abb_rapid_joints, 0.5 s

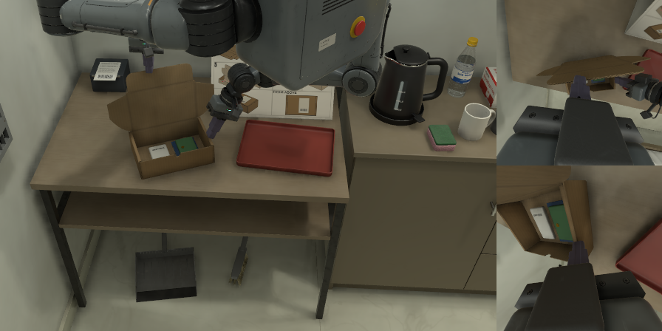R joints -7 8 -26 94 -40 -55 88, 342 7 82, 18 44 -88, -33 -82 -47, 0. L joints 82 30 -97 100 -73 -15 116, 491 109 294, 16 -7 -98, -67 -74 -6, 0. Torso joints 560. Base. Camera -717 839 1202, 53 -50 -68, -67 -74 2
T_ROB_R: MoveAbsJ [-7.4,7.8,-26.1,94.5,-39.8,-55.2,88.4], vmax, fine, tool0;
T_ROB_R: g_MoveTo 0.0;
T_ROB_L: MoveAbsJ [82.3,30.2,-97.0,100.0,-73.3,-15.5,115.8], vmax, fine, tool0;
T_ROB_L: g_MoveTo 0.0;
Set_torso [559.7];
Set_base [0.0,0.0,0.0];

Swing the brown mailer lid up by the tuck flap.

T_ROB_R: MoveAbsJ [-7.4,8.0,-26.4,93.8,-39.0,-54.7,87.8], vmax, fine, tool0;
T_ROB_L: MoveAbsJ [84.3,32.4,-101.4,105.4,-70.6,-15.9,118.9], vmax, fine, tool0;
T_ROB_L: g_MoveTo 0.2;
